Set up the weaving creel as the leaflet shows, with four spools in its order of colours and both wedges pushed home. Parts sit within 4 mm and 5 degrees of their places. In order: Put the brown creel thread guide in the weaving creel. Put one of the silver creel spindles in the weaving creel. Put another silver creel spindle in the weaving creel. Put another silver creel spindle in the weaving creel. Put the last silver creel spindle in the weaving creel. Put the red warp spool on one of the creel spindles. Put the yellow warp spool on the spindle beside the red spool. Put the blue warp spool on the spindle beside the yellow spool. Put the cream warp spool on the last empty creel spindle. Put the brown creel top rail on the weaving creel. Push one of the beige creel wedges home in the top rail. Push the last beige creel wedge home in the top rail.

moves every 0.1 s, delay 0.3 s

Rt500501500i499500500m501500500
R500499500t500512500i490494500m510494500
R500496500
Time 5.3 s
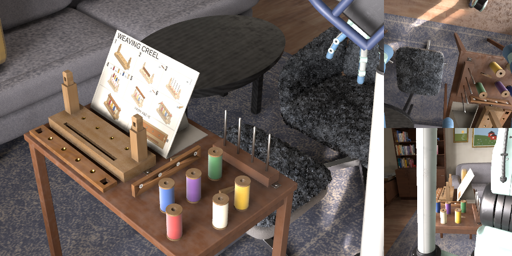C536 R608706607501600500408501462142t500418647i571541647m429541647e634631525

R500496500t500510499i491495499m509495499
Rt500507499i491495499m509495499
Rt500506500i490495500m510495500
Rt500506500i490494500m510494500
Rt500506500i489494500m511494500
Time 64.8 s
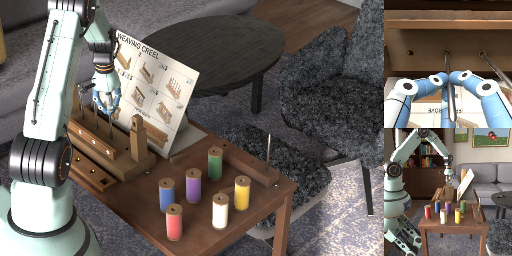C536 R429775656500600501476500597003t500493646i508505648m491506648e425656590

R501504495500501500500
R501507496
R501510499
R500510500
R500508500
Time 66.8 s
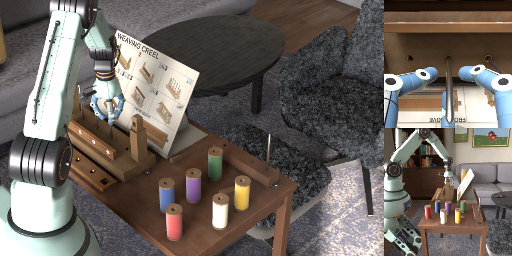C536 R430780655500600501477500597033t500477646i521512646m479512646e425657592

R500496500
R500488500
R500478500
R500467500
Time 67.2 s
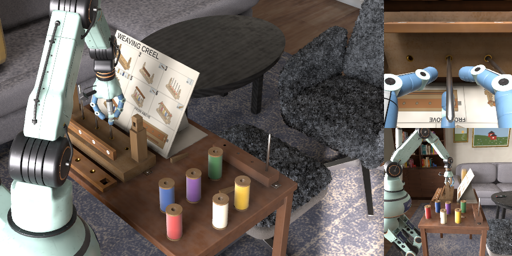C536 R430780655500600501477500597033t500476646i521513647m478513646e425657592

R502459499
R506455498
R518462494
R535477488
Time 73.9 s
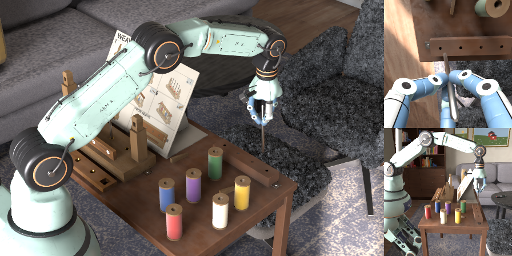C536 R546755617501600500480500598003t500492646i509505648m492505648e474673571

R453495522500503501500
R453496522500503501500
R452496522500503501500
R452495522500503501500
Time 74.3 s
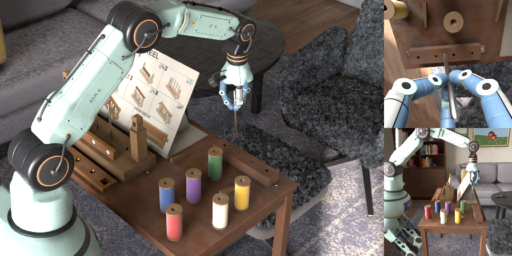C536 R526750627501600500486500599003t500492646i509505648m492505648e462661573

R452495522500503501500
R452495522500503500500
R450495520500503500500
R450496516500503501500
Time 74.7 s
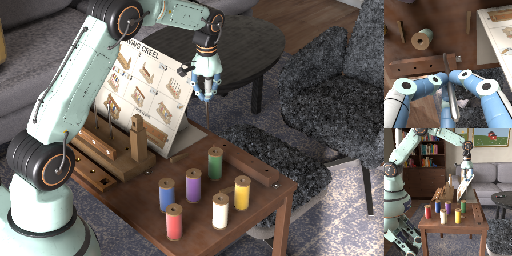C536 R504748636501600500490500600003t500492646i509505648m492505648e451654574

R449495512500503501500
R449495508500503501500
R448495503500503501500
R447497499500503501500
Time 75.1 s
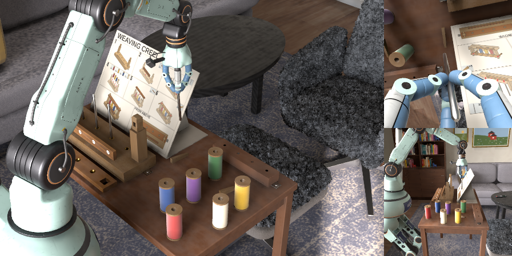C536 R485747644502600500495500600003t500492646i509505648m492505648e441650575

R449502497500503501500
R451510496500503501500
R461525496500504501500
R471538497500504501500
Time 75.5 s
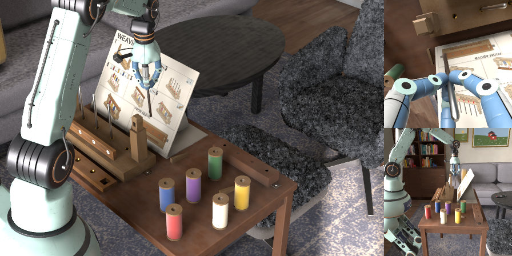C536 R462745646501600500499500600003t500492646i509505648m492505648e432645572

R484543498500503501500
R494539499500502500500
R499530500500502500500
R500520500
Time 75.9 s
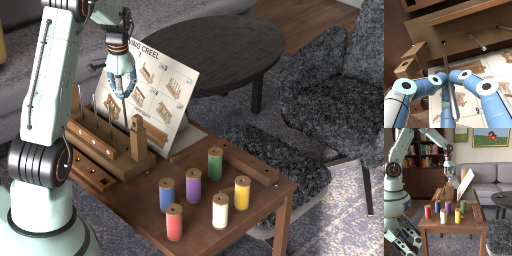C536 R442755644501600500506500600003t500492645i509505648m492505648e427644573

R500510499
hold
hold
hold
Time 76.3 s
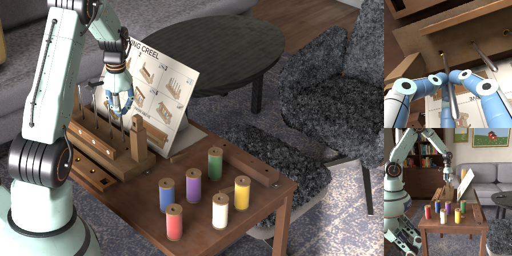C536 R440769644501600500508500600003t500492646i509505648m492505648e428648580

R503502498
R506504496
R505506496
R503506498
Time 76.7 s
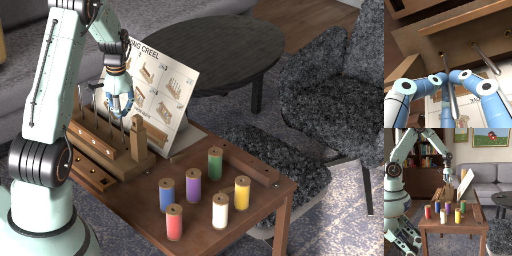C536 R440769644501600500508500600003t500492645i509505648m492505648e428649580

R502506499
R501506500
R500506500
R500505500
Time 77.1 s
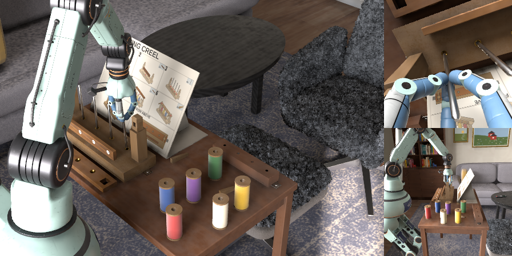C536 R442772643501600500508500600003t500492645i509505648m492505648e430649581

R500503500
hold
hold
R501502497
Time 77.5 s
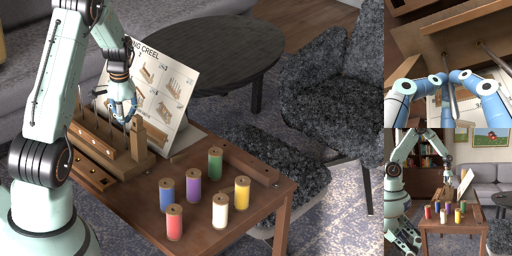C536 R442775643501600500508500600003t500492645i509505648m492505648e430650582

R503504494500499501500
R503507494
R502509496
R501510499
R501510500
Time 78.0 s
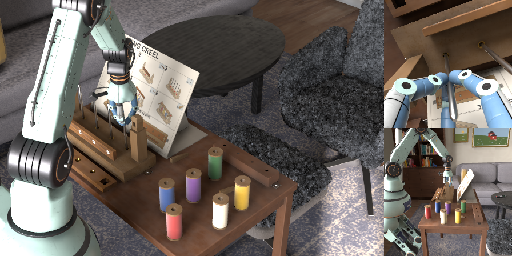C536 R443776641500600500508500600003t500492646i509505648m492505648e431651582

R500507499
hold
hold
hold
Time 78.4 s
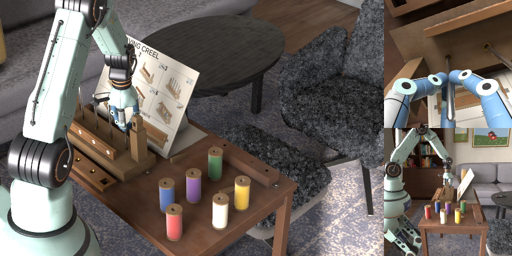C536 R443780641500600500507500600003t500492646i509505648m492505648e432652584

Rt500500501i498499499m501499500
Ri499500500
Rt500499500i501501500m499501500
Rt500497499i502502500m498502499
Rt500495499i504503499m496503499
Rt500483500i515509498m486509499
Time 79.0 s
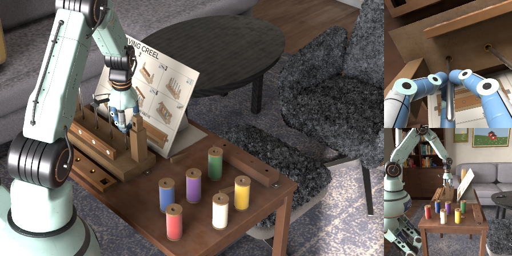C536 R443780640500600500507500600005t500491647i510505649m490505648e432652584

Rt500477500i522513498m478513499
Rt500479501i518511499m482510500
hold
Ri503502500
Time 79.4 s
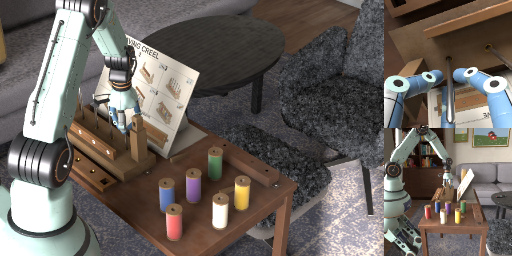C536 R443781640500600500507500600025t500480646i518510647m483510647e432652584

Rt500498500
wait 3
R500499500
R500492500
R500484500
R500472500
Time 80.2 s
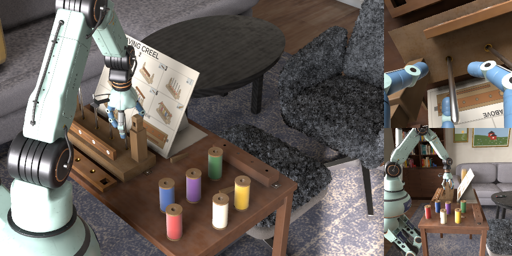C536 R443781640500600500507500600058t500463647i532518647m468518647e432652584

R500463500
R500457499500498500500
R502454496500495500500
R507457484500493500500
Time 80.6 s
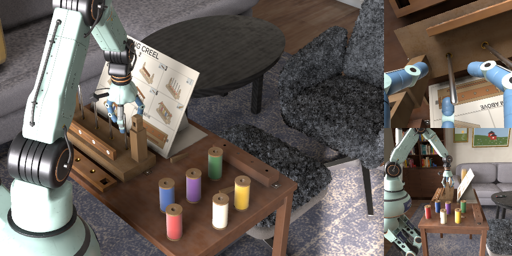C536 R443773640500600500507500600058t500463647i532518647m468518647e430649580

R513466472500492500500
R517482462499489500500
R520499456499487500500
R521509455499489500500
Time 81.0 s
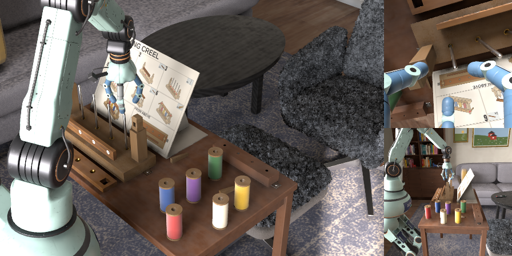C536 R445754637500600501501499600058t500463647i532518647m468518647e427641568

R521513453499491500500
R521515453500492499500
R522515453500492499500
R522515452499492499500
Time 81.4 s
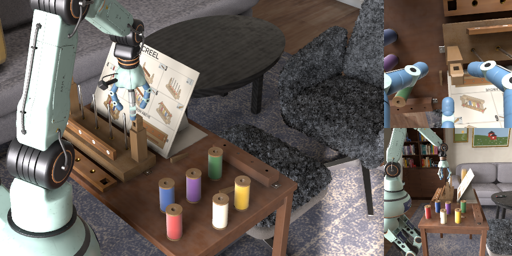C536 R453751619500600501484499599058t500463647i532518647m468518647e426636554

R521515453499492499500
R522515452499492499500
R522514452499492499500
R522514453499492499500
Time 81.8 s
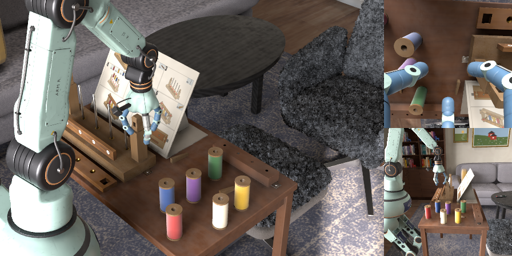C536 R463758598500600501471499596058t500463647i532518647m468518647e426634547

R522515453499492499500
R522516452499492499500
R521516454499492499500
R518519460499492499500
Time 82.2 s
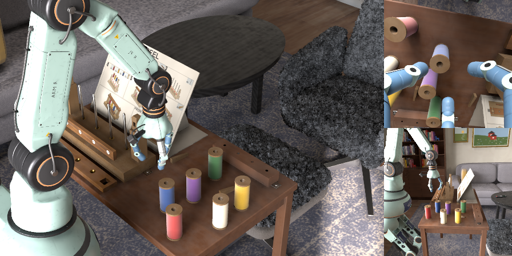C536 R473764577500600501460499591058t500463647i532518647m468518647e428634544

R514521470498493499500
R508520484498496499500
R503518494499498500500
R501510499
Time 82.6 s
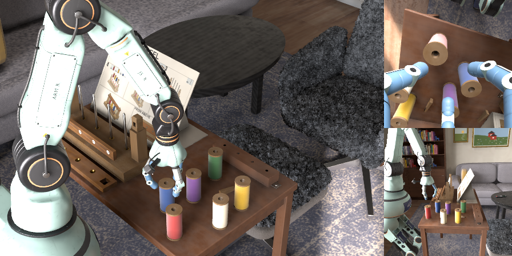C536 R482771558500600502448498586058t500463647i532518647m468518647e436636544

hold
hold
hold
R500508501
